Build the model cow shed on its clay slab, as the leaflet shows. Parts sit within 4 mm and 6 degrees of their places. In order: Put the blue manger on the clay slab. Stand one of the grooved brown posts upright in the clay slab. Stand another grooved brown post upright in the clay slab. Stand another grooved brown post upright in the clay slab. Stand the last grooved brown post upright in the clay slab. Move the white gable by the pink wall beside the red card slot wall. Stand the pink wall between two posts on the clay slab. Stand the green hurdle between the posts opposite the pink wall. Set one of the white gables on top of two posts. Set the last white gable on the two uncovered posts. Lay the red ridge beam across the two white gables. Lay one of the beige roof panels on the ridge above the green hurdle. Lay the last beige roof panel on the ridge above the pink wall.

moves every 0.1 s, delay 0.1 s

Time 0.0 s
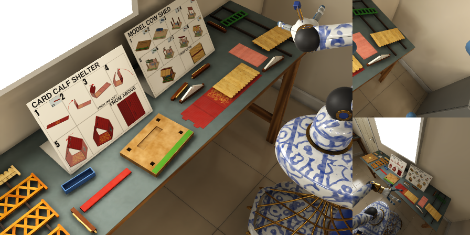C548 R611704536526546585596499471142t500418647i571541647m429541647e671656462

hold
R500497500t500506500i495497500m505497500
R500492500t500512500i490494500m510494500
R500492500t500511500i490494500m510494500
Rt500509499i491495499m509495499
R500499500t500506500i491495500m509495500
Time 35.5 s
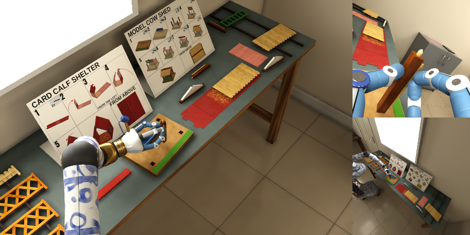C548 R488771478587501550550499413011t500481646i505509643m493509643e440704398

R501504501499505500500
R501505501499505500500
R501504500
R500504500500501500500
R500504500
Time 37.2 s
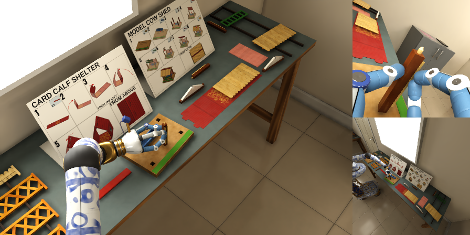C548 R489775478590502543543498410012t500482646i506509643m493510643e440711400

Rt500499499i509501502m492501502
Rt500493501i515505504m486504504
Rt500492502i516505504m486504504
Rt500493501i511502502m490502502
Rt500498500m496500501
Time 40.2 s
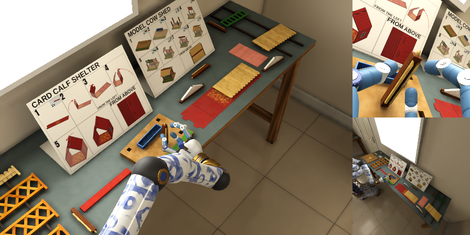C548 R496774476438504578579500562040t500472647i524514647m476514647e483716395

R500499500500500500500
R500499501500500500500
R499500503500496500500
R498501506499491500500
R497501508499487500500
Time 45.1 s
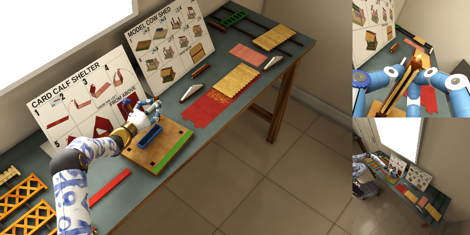C548 R483771509557503582582501443007t500483646i505507642m495507642e431713399

R501505501
R501504501500499500500
R501505500
R501505500
R500505500
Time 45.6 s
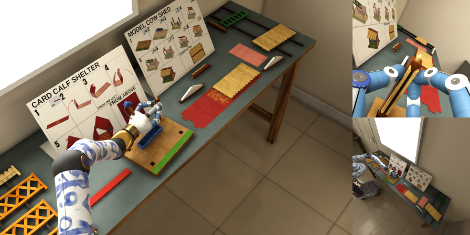C548 R484774509556502583583501444007t500483646i505507642m495507642e431715400

R500505500
R500505500
R500505500
R500505499
R500506499
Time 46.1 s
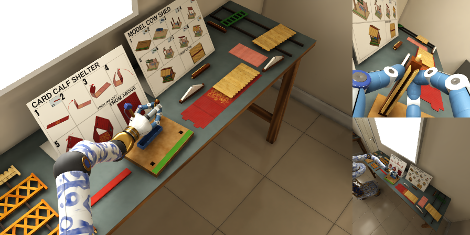C548 R484776509555502583583501445007t500483646i505507642m495507642e432718400

R500506500
R500505500
R500503500
R500502500
hold
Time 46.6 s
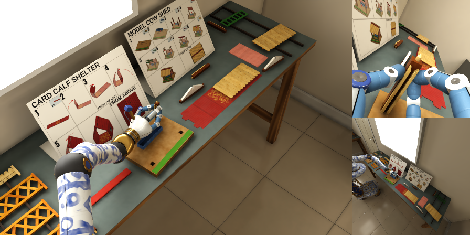C548 R484778509555502583583501445007t500483646i505507642m495507642e432720401

hold
R500500500
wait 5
R500500500500500501500t500511495i491493494m509493494
R500500500499500501500t500501500i499500500m501500500
R500499500497500502500t500499500i501500500m499500500
R500499500495500503500t500499500i501501500m499501500
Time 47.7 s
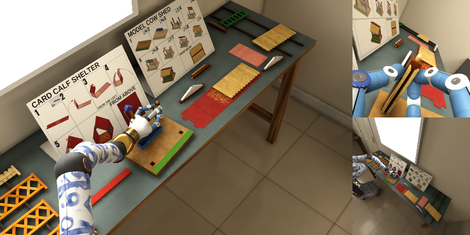C548 R484778509555504583583501445010t500481646i506508643m494508643e432719401

R501499500494500504500t500499499i501501499m498500499
R501499500494499504500t500498499i502501499m498501499
R500498500494499503500t500493500i509504502m491503502
R498497499495500503500t500496501i508502503m492502503
R495496494497500502500t500492501i513504503m487504503
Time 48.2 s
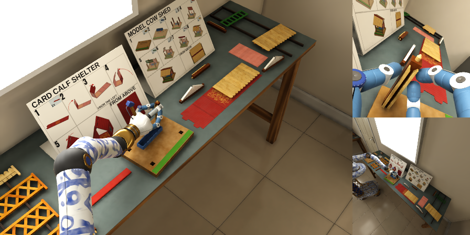C548 R484778509554515583583501445021t500476646i512511644m488510643e433713400

R492494488t500496500i510503502m490504502
R491493486i508503501m492503501
R492494488m496502501
R495497493
Rm499500501
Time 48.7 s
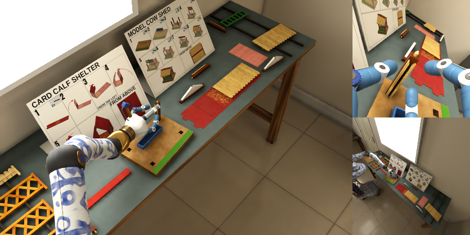C548 R480776503554518582584501445040t500471646i524514646m476514646e430706397

hold
Rm499500500
hold
R500500499
hold
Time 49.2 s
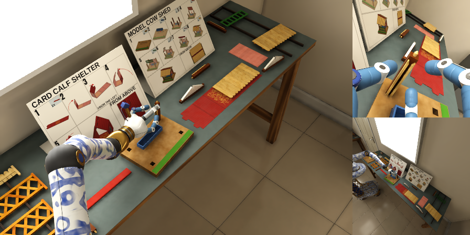C548 R480775503554518582583501445041t500471646i524514646m475515647e430705397

hold
hold
hold
hold
hold
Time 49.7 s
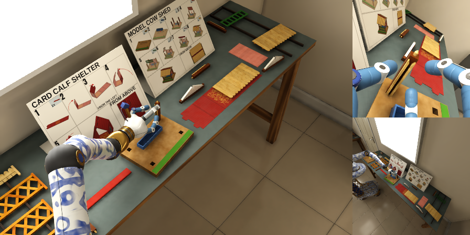C548 R480775503554518582583501445041t500471646i524514646m475515647e430705397

hold
R496494493497499498500
R492489486493498495500
R489488482488497490500
R489491482484496486500
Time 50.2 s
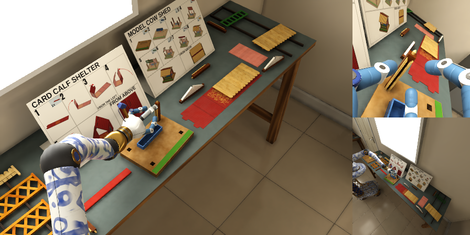C548 R477773499553520582584494447041t500471646i524514646m475515647e428701395

R488493479479494483500
R487494475476492480500
R486496473475490479500
R487497474475489479500
R487498474475488479500e478485478
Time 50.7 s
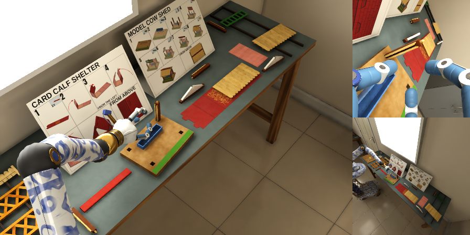C548 R471770487551535579581448471041t500471646i524514646m475515647e420690386

R487499473475487480500e477488478
R487500473475486480500
R488500474475485481500
R488501475476483481500
R488502474476482482500
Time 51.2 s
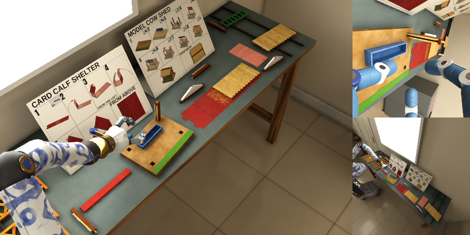C548 R464770473546552572557421520041t500471646i524514646m475515647e410682374

R488502474477481482500
R488501474477481482500
R489501475478480483500
R488502475478479484500
R489503475478478485500
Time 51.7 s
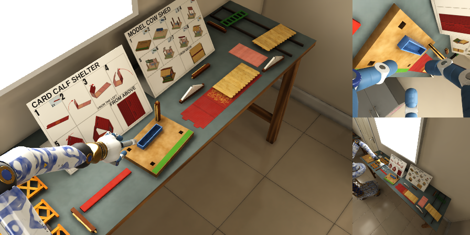C548 R457771459541566563516427566041t500471646i524514646m475515647e404678364

R488502475479477486500
R488502475480476487500
R489502475480475487500
R488503475481474488500
R488503475481473489500
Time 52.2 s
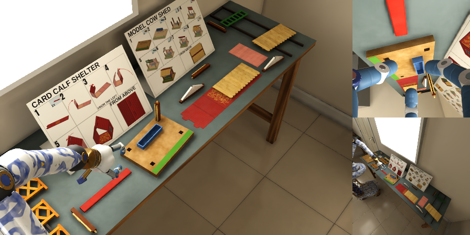C548 R451773445533579552467459585041t500471646i524514646m475515647e407670356

R489503475481472489500
R489503475482472490500
R488503475483472491500
R488503475484471492500
R489504475484470493500
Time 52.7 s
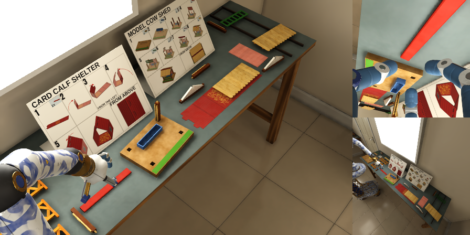C548 R444775431525589539423494563041t500471646i524514646m475515647e417662351

R489505476484470494500
R489505475485470495500
R488505475486469496500
R488506475486468497500
R489507475487468498500
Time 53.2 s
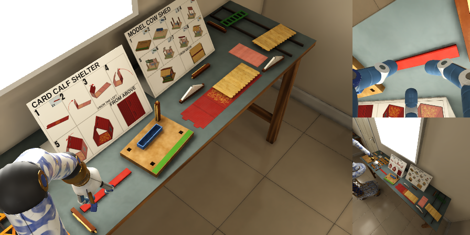C548 R438778418516596525402513511041t500471646i524514646m475515647e428656349

R489508476488468499500
R489509475488468500500
R489511477489468501500
R490513478490469502500
R492515482491472502500
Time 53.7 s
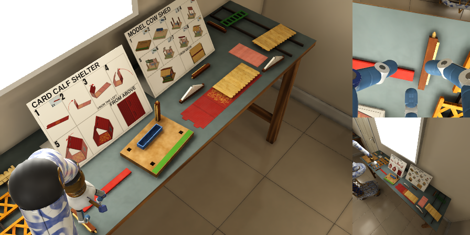C548 R432783405506599510412509453041t500471646i524514646m475515647e436655350

R494515486493476502500
R496516491495483502500
R497516494497489502500
R499511497498494501500e497505509
hold
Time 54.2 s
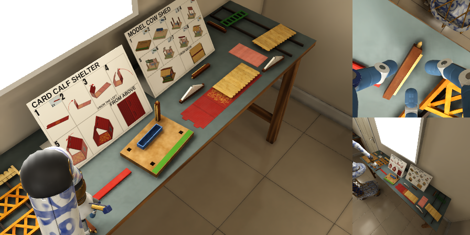C548 R429791399500600500433500426041t500471646i524514646m475515647e439658357

hold
hold
R500507500
R500514499500501500500t500502500i499499500m502499500
R500516499t500507500i494496500m507496500
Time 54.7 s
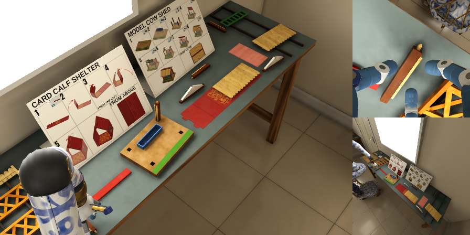C548 R429793398500600500433500426041t500471646i524514646m475515647e438659359

R500514499499501500500t500511500i491494500m510494500
R500509499t500502499i497498499m504498498
Rt500509496i487493494m513493494
Rt500517491i479488487m521487487
Rt500522489i476485484m524485484
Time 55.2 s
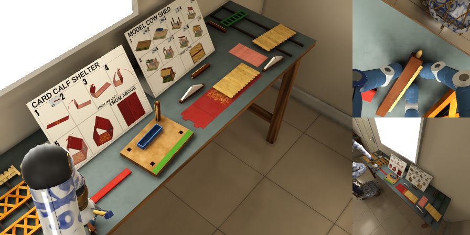C548 R429798398500600499432499426020t500479645i514509644m487510644e437662364

hold
Rt500522489i486487490m514487489
hold
hold
Ri487487489
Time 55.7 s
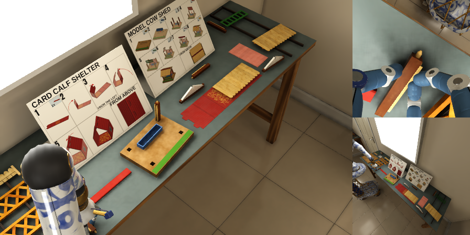C548 R429798398500600499432499426011t500480645i505509641m494509641e436662364

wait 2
R501488501500501500500
R502476502501503500500
R504472505502511500500
R507474509503520501500
R511478514504527502500
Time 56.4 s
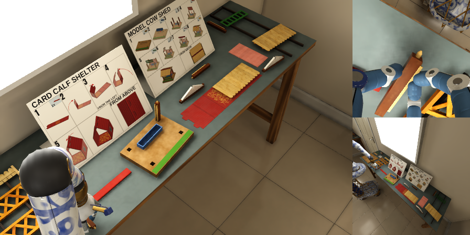C548 R430791399500600501427500431011t500480645i505509641m494509641e438658357

R515481517505531503500
R516483519506533503500
R516485520506534503500
R516487520506534503500
R517488521507534504500
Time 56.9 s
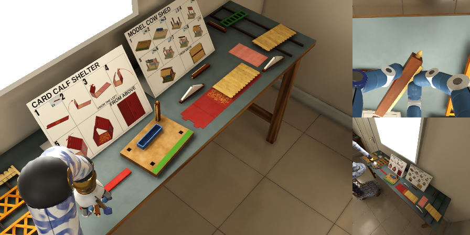C548 R437781408499599510402501480011t500480645i505509641m494509641e440654350

R516489521507534505500
R517490521507534505500
R517491521508533505500
R517491521509533506500
R516491520509533507500
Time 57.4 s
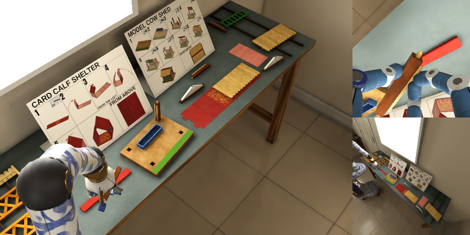C548 R446775419502597523409492541011t500480645i505509641m494509641e440654349

R516492520509532507500
R516493521510532507500
R516493521511532508500
R516493520512532509500
R516493520513531509500
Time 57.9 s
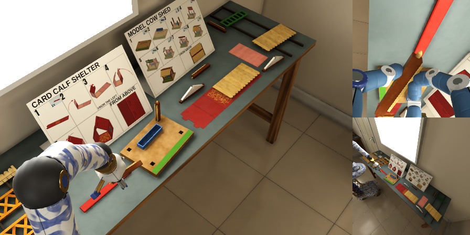C548 R455771431508592537449472581011t500480645i505509641m494509641e438655351

R516493520514530510500
R516494520515530510500
R517494519516529511500
R515494519517528511500
R516494519518527512500
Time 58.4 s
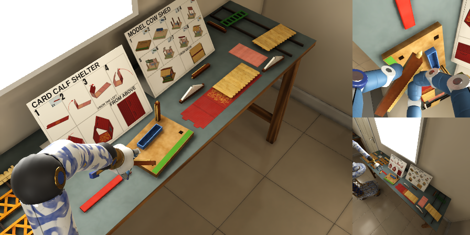C548 R463767442518583553504445584011t500480645i505509641m494509641e436657354

R515494519519526512500e523501510
R516494520521525513500e526502512
R515494519522524513500e521505514
R513495520523522514500
R514496520524521514500
